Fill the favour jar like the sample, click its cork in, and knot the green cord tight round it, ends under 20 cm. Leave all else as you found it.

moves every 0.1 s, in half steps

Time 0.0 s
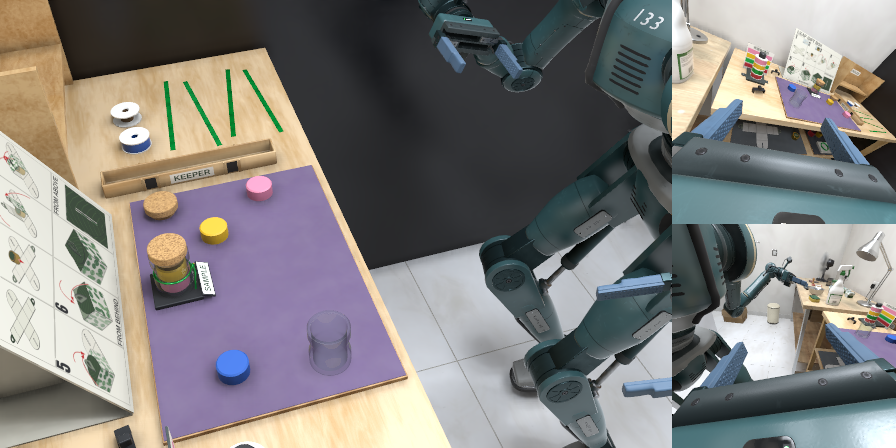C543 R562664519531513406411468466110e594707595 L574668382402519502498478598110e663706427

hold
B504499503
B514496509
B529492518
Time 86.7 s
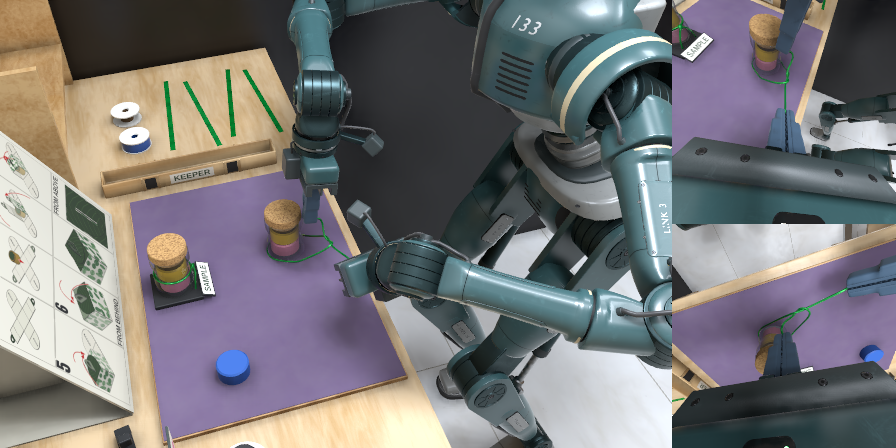C543 R487692460489599491522493403000e489640539 L501695440466565568589500545001e594668385

R515486546489534498500 L482480487491506495500
R507488543488534497500 L479482488493506496500
R501492542487534495500 L477486492495508497500
R493494540485532494500 L477488492497508498500
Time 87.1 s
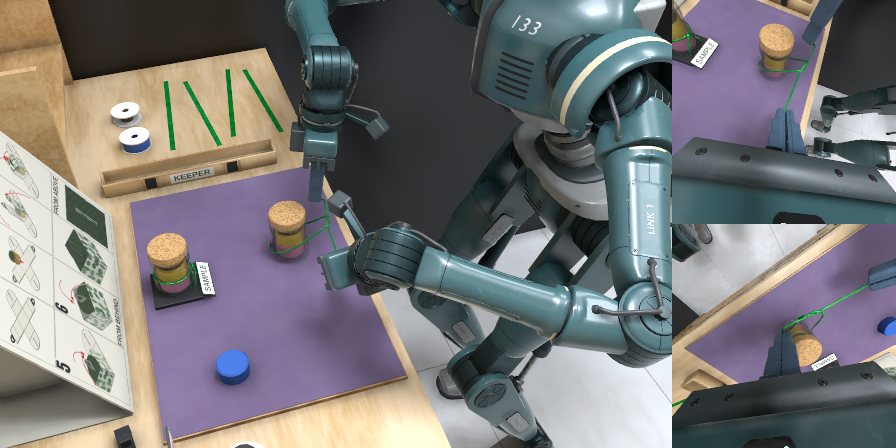C543 R488689470488598484497484401000e486640551 L497692438471569566591499540001e586669386

R488496537485532494500 L476492493498508499500
R486498536485532494500 L476494493498508499500
R487498534485532494500 L475496495498508499500
R485500535486532492500 L478496494497508501500
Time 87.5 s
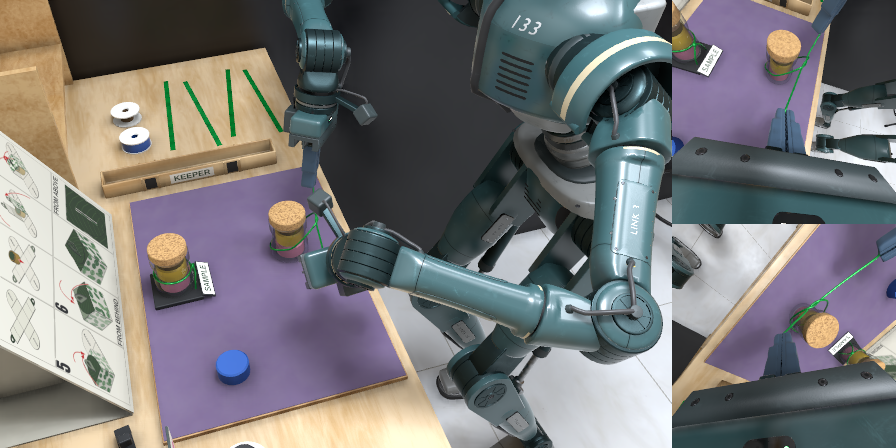C543 R485689477488596476473474407000e484643563 L492690436476570567594499535001e578670388

R486502536486532492500 L481498494497508501500
R488506537486532492500 L486502492498508499500
R490508533487530490500 L491506492498506499500
R494506519492518493500 L496504495498504499500
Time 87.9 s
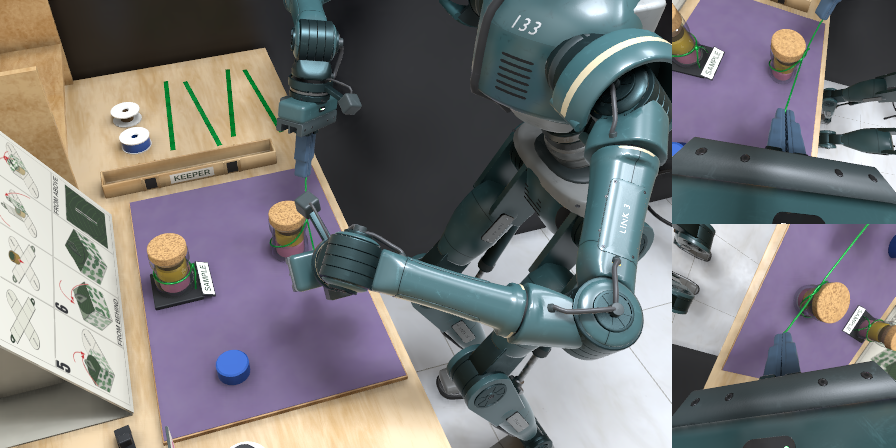C543 R483690484488595470451468419000e485646575 L489691435479571567595500530001e573670389

R499502506 L499502497
hold
hold
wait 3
R503500499
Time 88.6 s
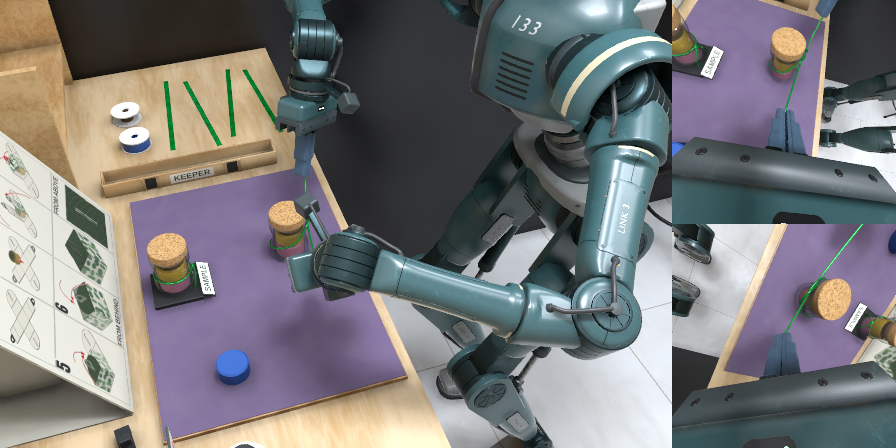C543 R483690484488595470451468419000e485646576 L489691434480572567596499530001e573670390

hold
hold
hold
R501508510496510495500 L502506492496506500500
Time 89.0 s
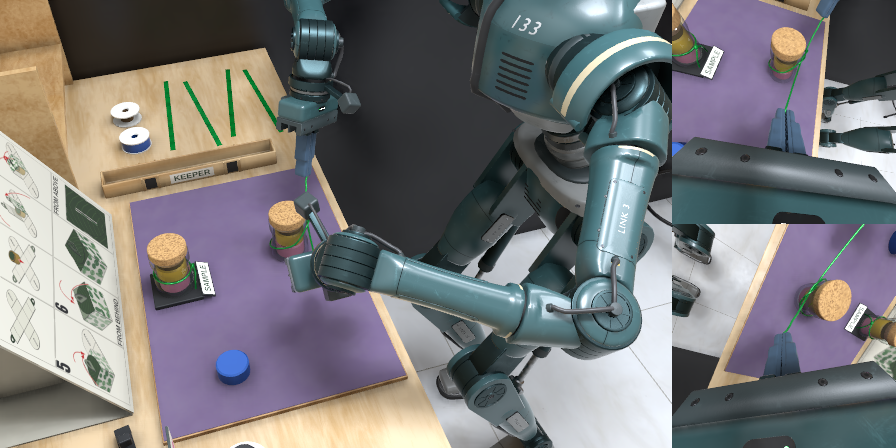C543 R483690484488595470451468419000e485646576 L489691434480572567596499529001e573670390

R502518517490522490500 L503514483492512498500
R499526522488526489500 L501522482490514497500
R494528522488526489500 L497526485488512497500
R492530523490526490500 L494530487488510497500
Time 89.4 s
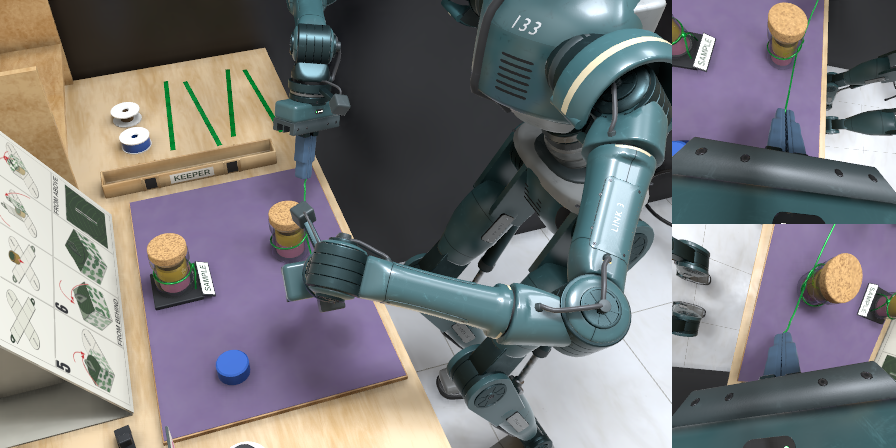C543 R483695489490593464434467433000e487651583 L489696431487577562598500520001e570669390

R491534520492524491500 L492532491488508497500
R491534516492516493500 L492532493489504498500
R494528510493508496500 L494528494491500499500
R497516505 L498516496496500500500
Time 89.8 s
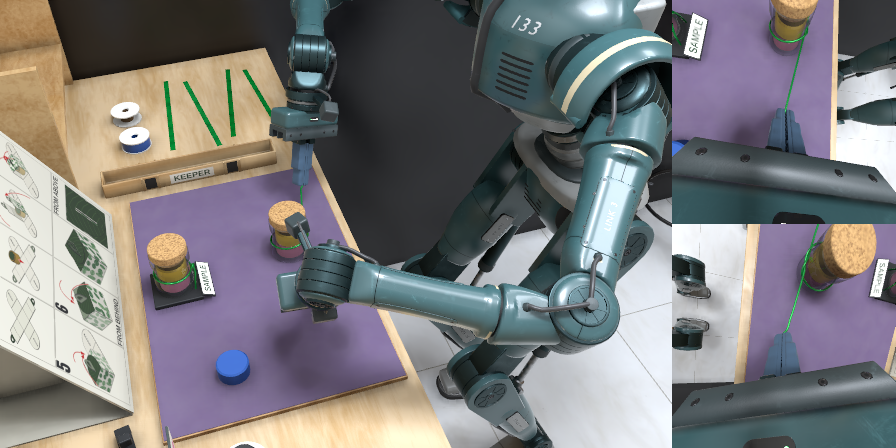C543 R481701492490591460426467442000e489656588 L488702429490581557598500518001e567670392

R500506500500502500500 L499506497498500499500
L500500500
R500500500
hold
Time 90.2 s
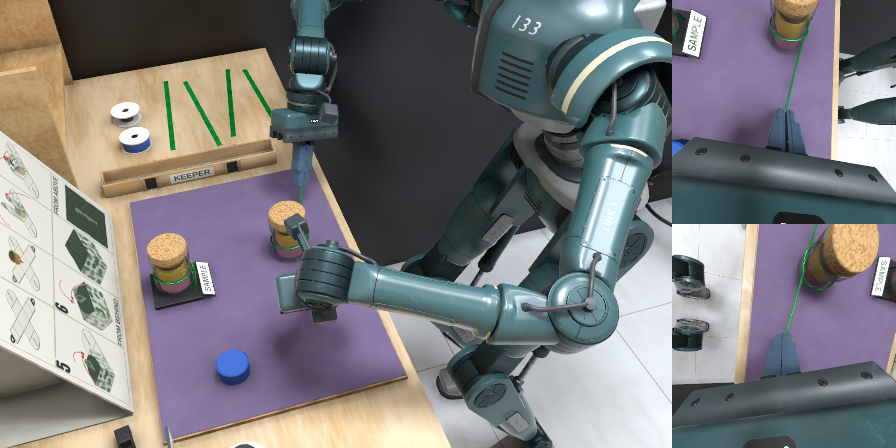C543 R481702492490591461425467442000e489656589 L488702429490582557598500518001e567670392

hold
R501500503 L501500498
R499502506 L501502494
R499504509 L501504491
R498504511 L502506489
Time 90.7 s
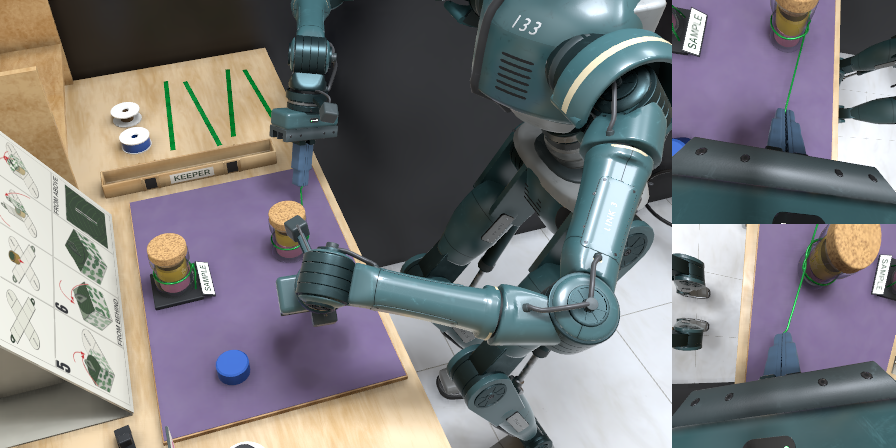C543 R481702493490591461425467442000e489656590 L488703428490582557598500518001e567670392

R498504511 L502504489
R498502511 L502502489
R499502513 L501500487
R498500515 L501500482
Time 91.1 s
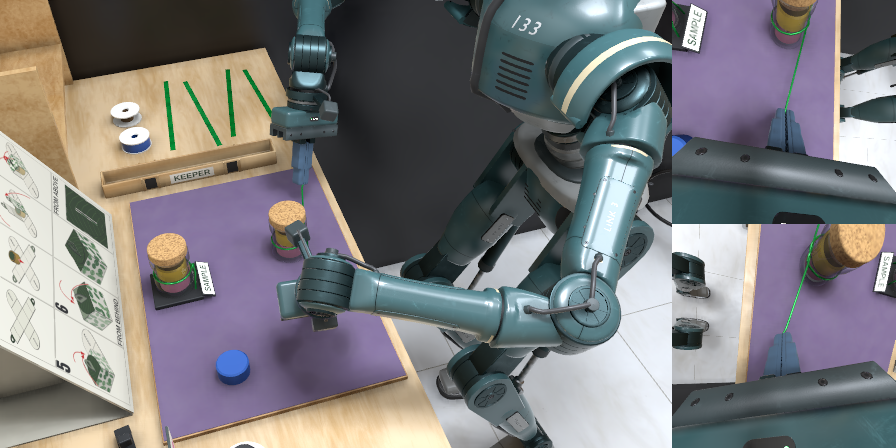C543 R481703494490591460426466442000e490656592 L488703427490581558599500517001e568670392

R501500498 L500500500
hold
hold
R499500502500500500500 L500498500
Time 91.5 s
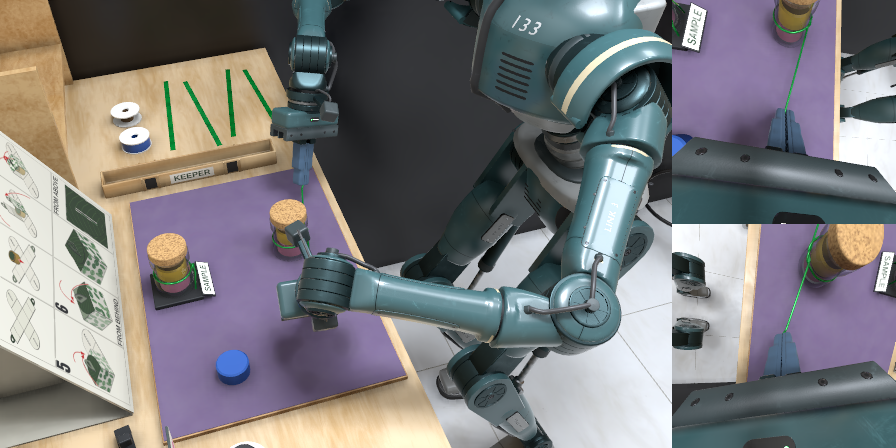C543 R481703494490591460425467442000e490656591 L488703427490581557598500518001e568670392

hold
hold
hold
R504512493 L502508508
R508522486 L504514516
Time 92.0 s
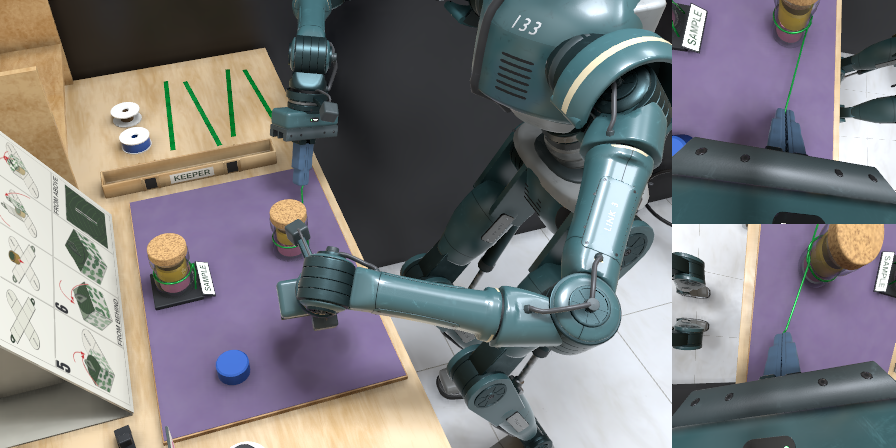C543 R481703494490591460425467442000e490657591 L488704428490582557598500518001e568670392

R509528484 L507518516
R508524491500500500522 L506516510500500500521
R505514496 L504512505
hold
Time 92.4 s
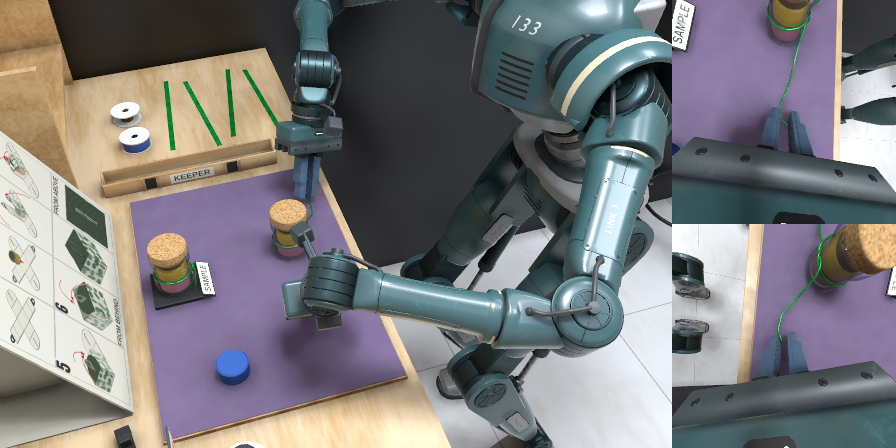C543 R483708492490591460425467442016e490659589 L489707430490582557598500518018e569672392

hold
hold
hold
R499496502500500500508 L500496500500500500505
R500472507 L500482496
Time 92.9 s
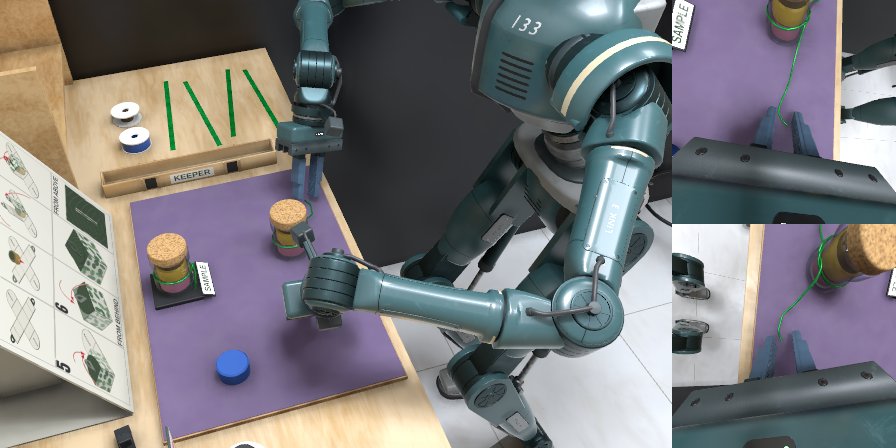C543 R483708492490591460425467442028e490659589 L489707430490582557598500518027e569672392

R505446515501502498506 L503464490500500500507
R512436519497510494500 L511448485500498500500
R519444520494520487500 L517438482498494499500
R522452517491528483500 L525436480497484501500
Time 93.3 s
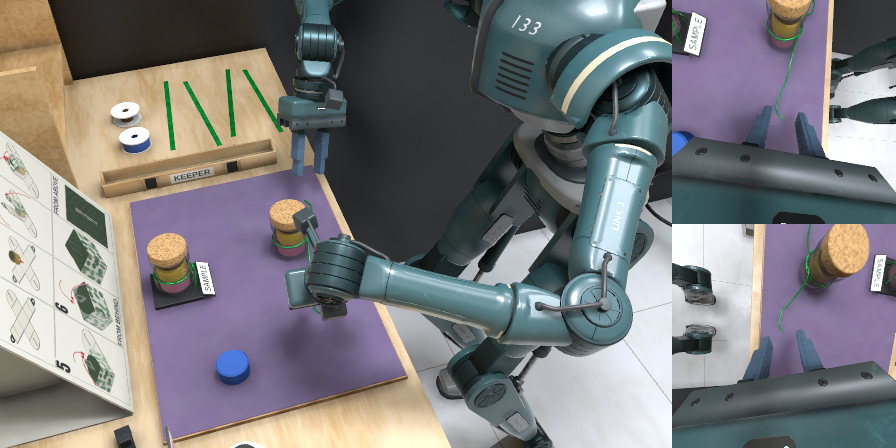C543 R485696495491591459420469449034e490655592 L491697427489582556598500520034e570668390

R523458516492530482500 L534436478496478500503
R526462515490532481500 L542440476497474498500
R527464518491532479503 L543442477497474498500
R528464519491532479500 L541446477498476499500
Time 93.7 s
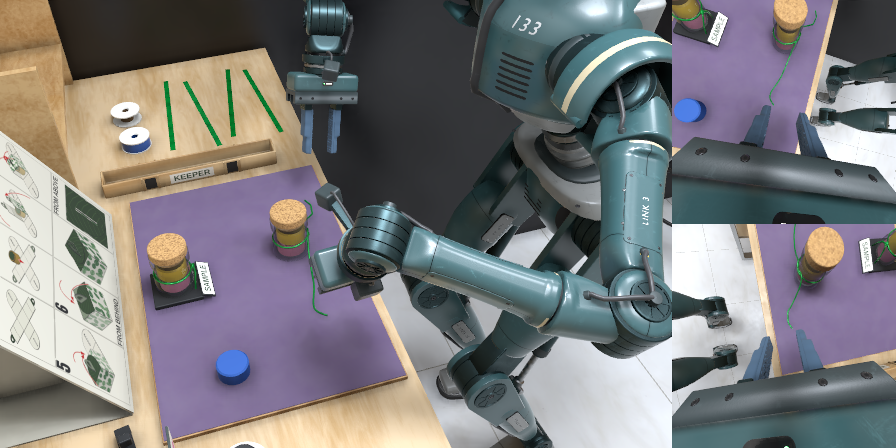C543 R490688499494589455407479471037e491653597 L499684423480584551593500537037e581661384

R528462516490532481500 L537450480498478499500
R528462516490532481500 L531460483498482499500
R528462516490530481500 L523470488498488499500
R528464516490530481500 L513484494498494499500
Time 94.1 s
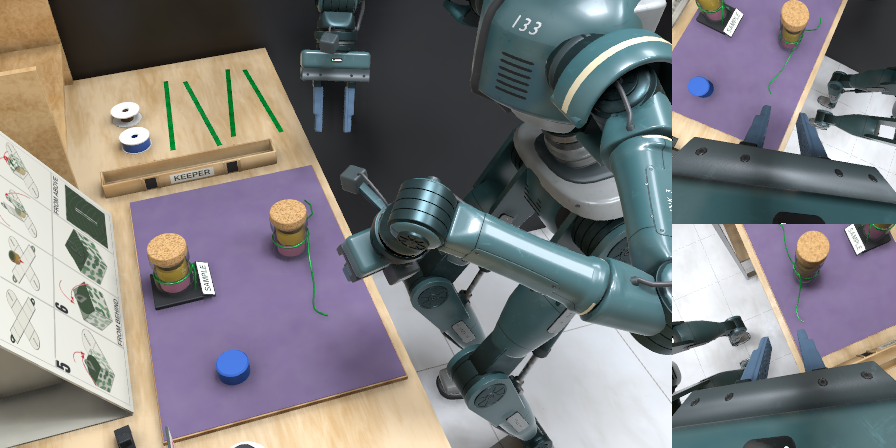C543 R496680502495587451401491494037e493651602 L506675419474585546587500549037e590656382

R526466515490530481500
R516478509494520487500
L500500500
hold
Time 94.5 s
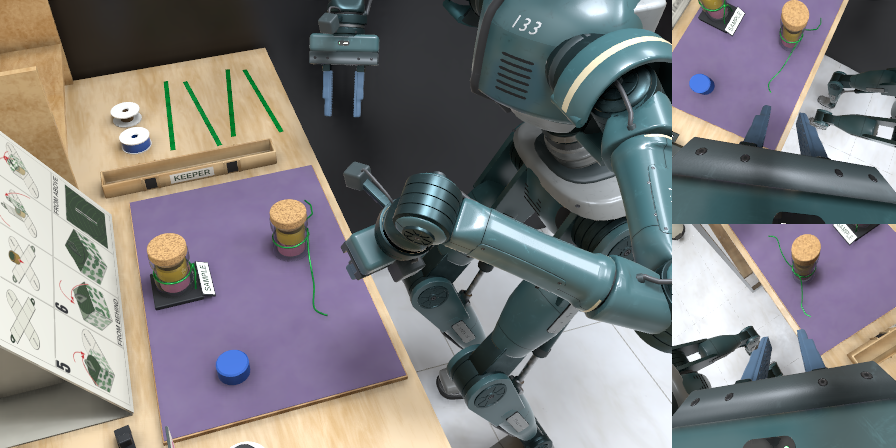C543 R500675504496585447400500509037e495650605 L507675419474585546587500550037e590655382

hold
hold
hold
hold
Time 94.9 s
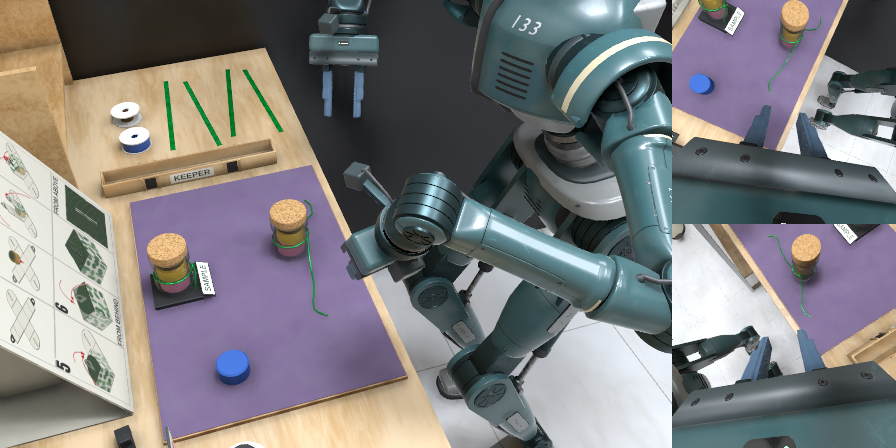C543 R500675504496585447400500509037e495650605 L507675419474585546587500550037e590655382

hold
hold
hold
hold
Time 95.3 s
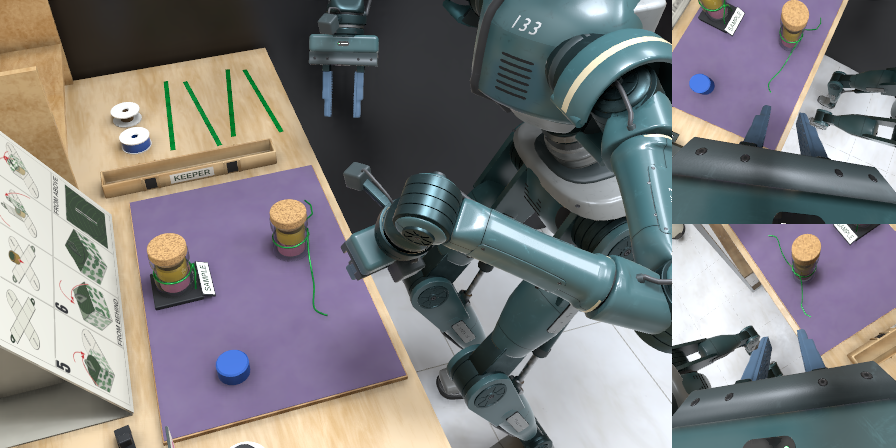C543 R500675504496585447400500509037e495650605 L507675419474585546587500550037e590655382

done
